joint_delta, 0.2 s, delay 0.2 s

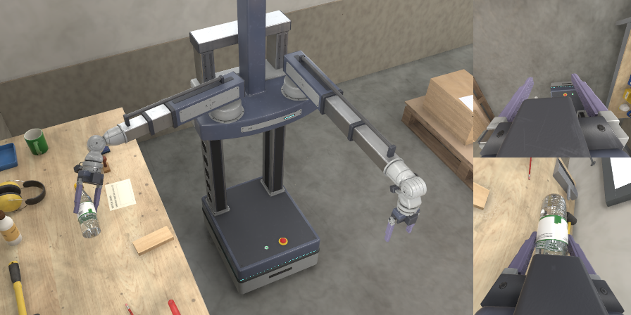R joints 79 73 76 48 -56 -118, 320 -813 1082, 71 -43 -56, 10 -73 68, 59. L joints 0 162 180 0 -90 0, 793 169 978, 0 0 -100, 0 -100 0, 80. Torso joints 727. Camera 1516 -712 2354, -67 26 -70, 40 92 -3

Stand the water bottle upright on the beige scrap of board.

R436470470389624467485
